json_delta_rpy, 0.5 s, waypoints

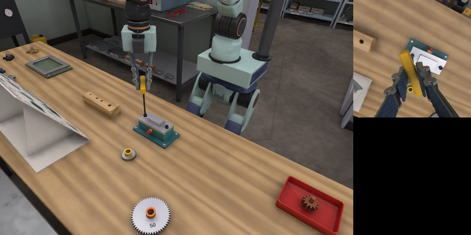R 502 -57 196, 1 0 -100, -64 76 -1, 20. Base. Camera 964 439 596, -62 -47 -63, -62 78 3

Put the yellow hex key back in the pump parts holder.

{"arm": {"position": {"x": 1.3, "y": -8.8, "z": 25.9}, "rotation": {"roll": 0.0, "pitch": 0.1, "yaw": 16.0}, "grip": 0.00}, "base": {"forward": -0.1, "left": 0.1, "turn_left": 0.0}}
